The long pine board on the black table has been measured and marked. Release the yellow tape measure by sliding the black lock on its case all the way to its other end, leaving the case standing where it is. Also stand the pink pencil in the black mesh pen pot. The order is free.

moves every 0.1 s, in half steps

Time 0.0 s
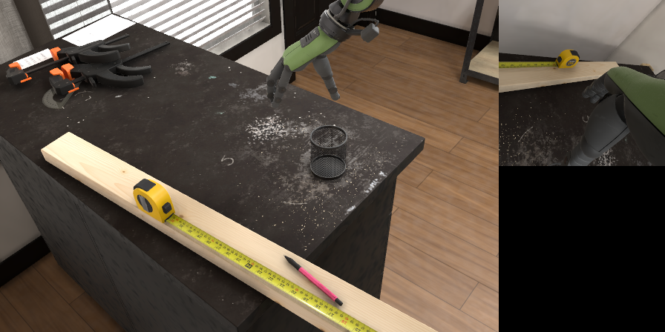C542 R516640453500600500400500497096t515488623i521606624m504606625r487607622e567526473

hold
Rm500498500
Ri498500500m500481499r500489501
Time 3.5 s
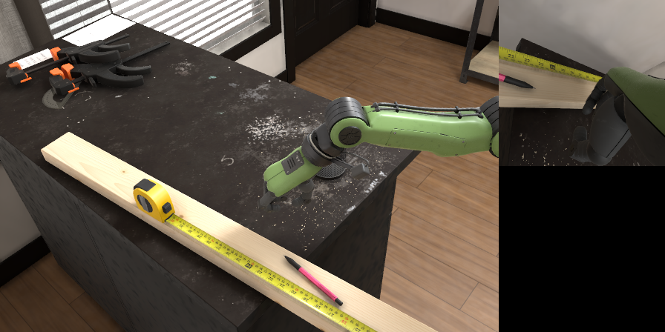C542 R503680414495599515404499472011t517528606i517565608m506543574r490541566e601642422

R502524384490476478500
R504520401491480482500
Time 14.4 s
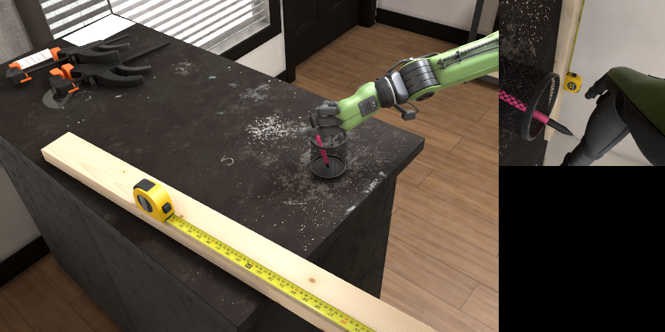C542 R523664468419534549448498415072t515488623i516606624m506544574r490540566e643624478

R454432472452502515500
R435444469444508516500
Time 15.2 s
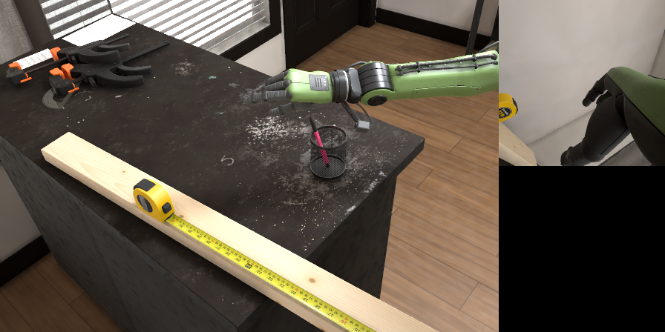C542 R493644455414545523449426457049t515503625i515590625m506544574r490540566e619637460

R400482460440504510500t500506500i500497500
R397482457441502507500t500501500i500498500
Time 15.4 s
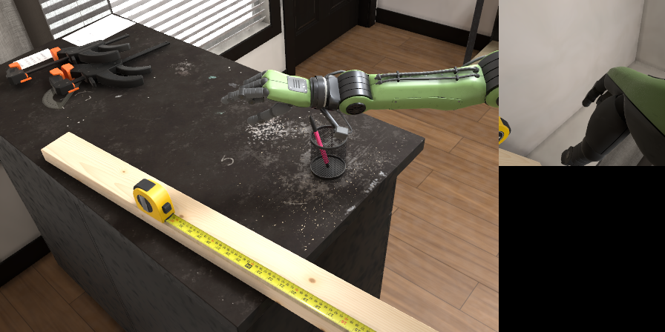C542 R485643452413546517451418471048t515504625i515590625m506544574r490540566e608639452

R396480455439500503500t500503500i500496500m500500499
R395476452439498501500t500498500i500501500m500499500
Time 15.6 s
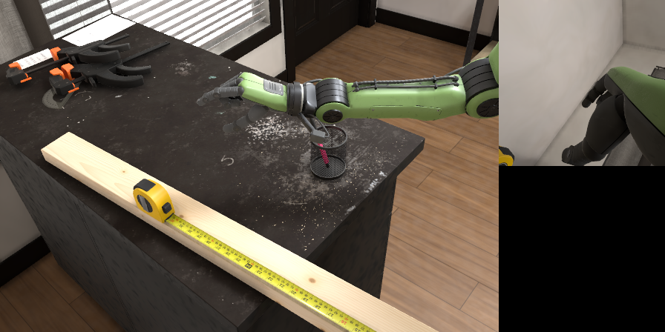C542 R470641446412547504453412496045t515506625i515588625m506544574r490540566e597638445

R394474450440496499500i500501500
R400474449444496497500m500500501
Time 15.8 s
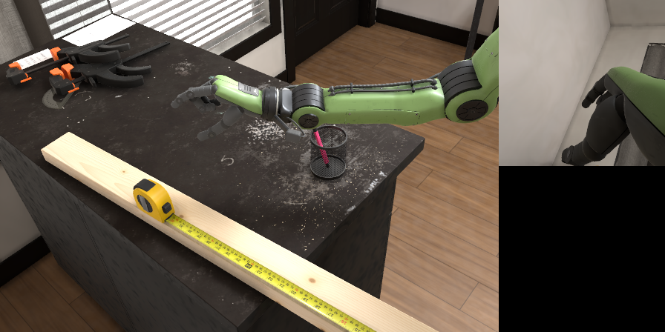C542 R459638440412546491453413516045t516505625i515588625m506543574r490540566e585634438

R409472450447494496500
R429476458456494495500
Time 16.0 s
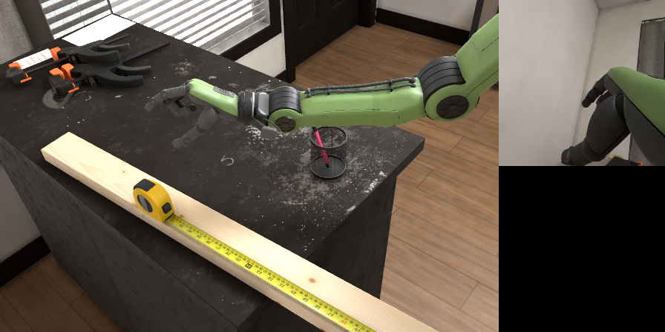C542 R448635434413544480452419532046t516505625i515589625m506543575r490540566e574628434

R450480467466496495500
R475490484482498498500
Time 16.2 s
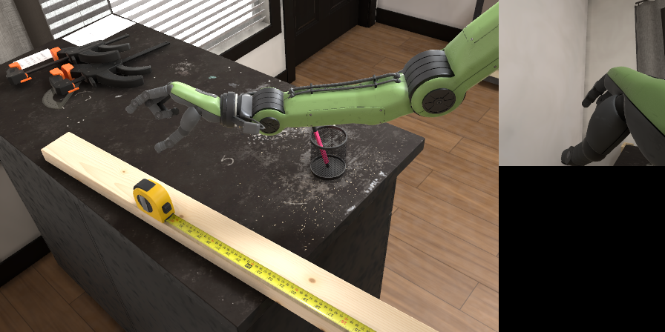C542 R442632429414542473450424542046t516505625i515589625m506544575r490540566e568623431

hold
R501500502
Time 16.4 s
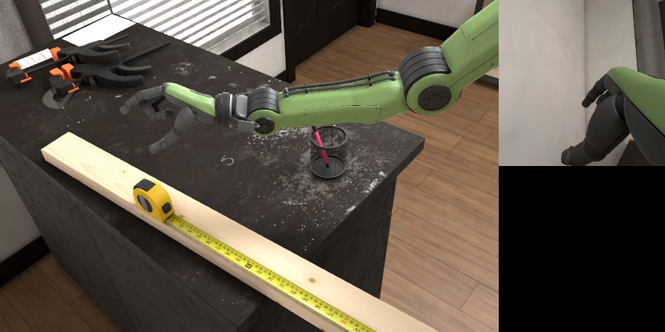C542 R441632429414542471450425544046t516505625i515589625m506544575r490540566e567621430

hold
hold
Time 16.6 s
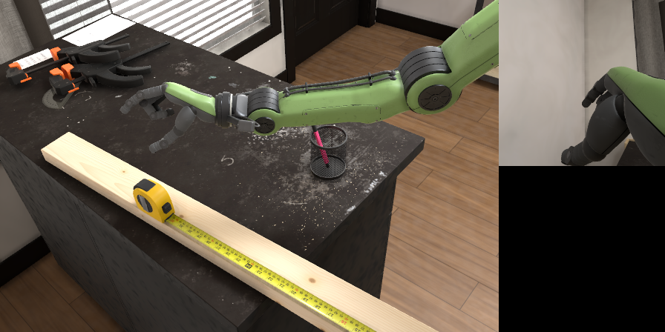C542 R441632429414542471450425543046t516505625i515589625m506544575r490540566e566621430

R500506500
R500518500e502518499
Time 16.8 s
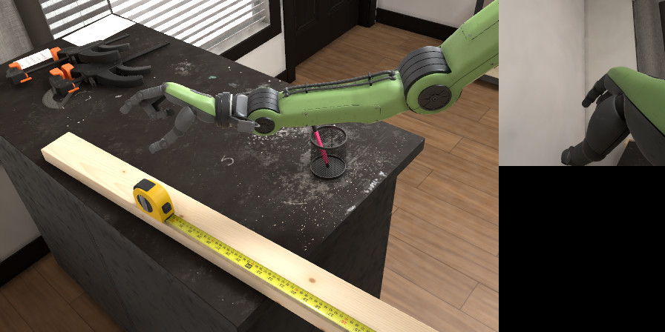C542 R441632429414542472450425543046t516505625i515589625m506544575r490540566e566621430

R500530500e503536501
R500542500e503546501
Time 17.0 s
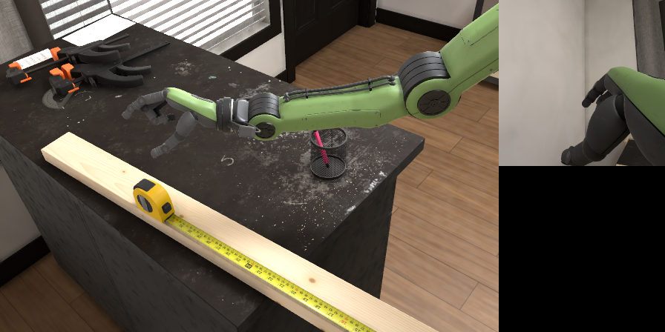C542 R441636429414542472450425543046t516505625i515589625m506544575r490540566e567625430

R500550500e500544500
R500556500e498542501
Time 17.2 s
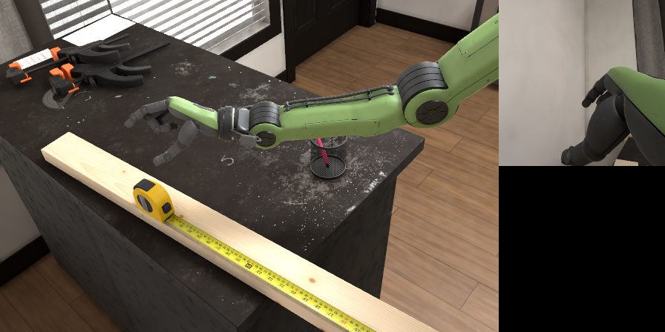C542 R441640429414542472450425543046t516505625i515589625m506544575r490540566e566630430

R500552500e498542501
R500544500e500542500
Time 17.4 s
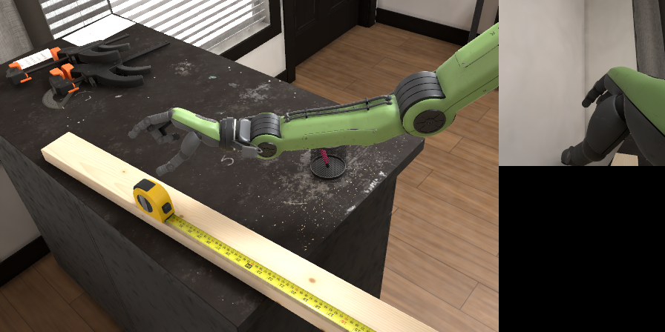C542 R441646429414542472450425543046t516505625i515589625m506544575r490540566e566634430

R500540500e500542500
R500540500e502542499
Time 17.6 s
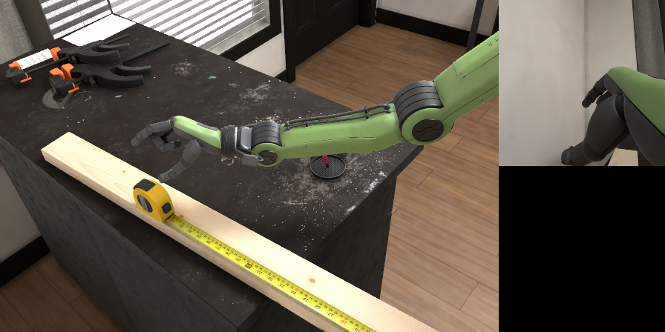C542 R441652429414542472450425543046t516505625i515589625m506544575r490540566e566639430

R500540500e502542499
R500544500e500542500
